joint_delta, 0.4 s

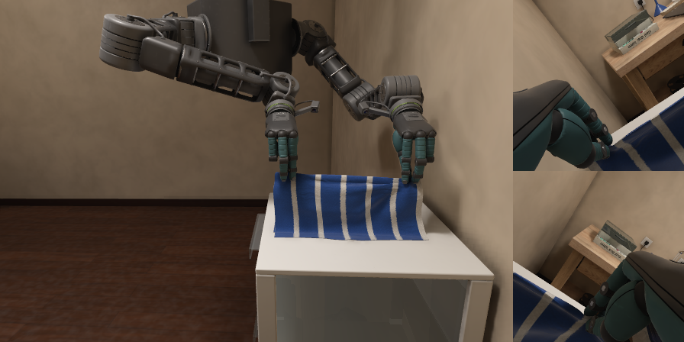R joints 83 41 -108 112 25 -94 116, 561 -204 1006, 26 -17 -95, 79 -54 31, 0, tips 15 34 123, 24 45 124, 6 44 124, -10 43 56. L joints 44 9 -41 73 33 -48 1, 697 -10 1000, 25 -17 -95, -78 55 -31, 0, tips 15 -38 124, 24 -48 125, 5 -49 124, -10 -43 56. Torso joints 445. Base. Camera 1114 -579 1209, -84 46 -28, 49 87 -4

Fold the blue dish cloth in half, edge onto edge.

R426433459509428426595500t503529488i494487494m499488492r500499500 L385590491614487568526500t504469485i495515493m500513492r500500500 B500500500
